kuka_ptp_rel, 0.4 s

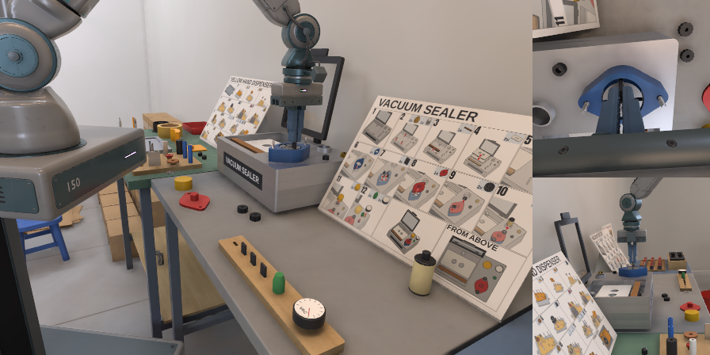R joints -32 36 -10 101 9 44 72, 535 217 169, 0 0 -100, -81 -58 -1, 3. Torso joints 499. Camera 560 -583 337, -10 94 -32, 99 12 3

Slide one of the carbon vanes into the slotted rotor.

PTP_REL {A1 0.14, A2 1.01, A3 0.19, A4 0.20, A5 0.24, A6 -1.21, A7 -0.18}
GRIP(0.0)
